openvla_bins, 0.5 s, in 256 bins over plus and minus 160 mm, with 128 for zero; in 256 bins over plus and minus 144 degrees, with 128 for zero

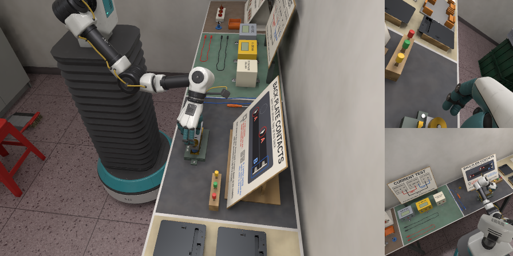R 7 34 1045, 5 71 70, -44 65 -62, 43, tips 15 18 124, 23 76 125, 6 76 125, -10 40 66, -21 39 59. Base. Camera 877, -5 -70 -71

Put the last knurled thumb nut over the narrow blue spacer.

135 101 132 120 110 110 116 128 128 128 128 128 128 128 128 128 128 128 128 128 128 128 128 128 128
